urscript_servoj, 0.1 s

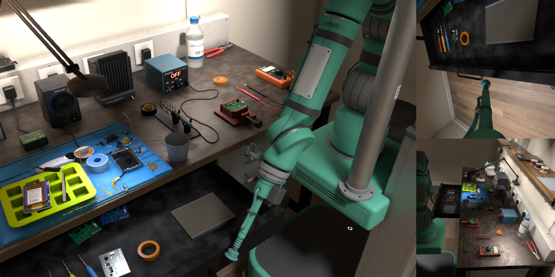R joints -96 -1 35 117 3 -5 -90, 2 526 59, -6 55 -84, 9 -83 -55, 40. Torso joints 402. Camera -424 922 805, 65 -50 -58, -61 -79 0
servoj([-1.6807, -0.0119, 0.6085, 2.0442, 0.0517, -0.0954, -1.5748])
rq_move(0)
set_torso([0.402])

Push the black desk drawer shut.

servoj([-1.6865, 0.0234, 0.6652, 2.0237, 0.0483, -0.1951, -1.5185])
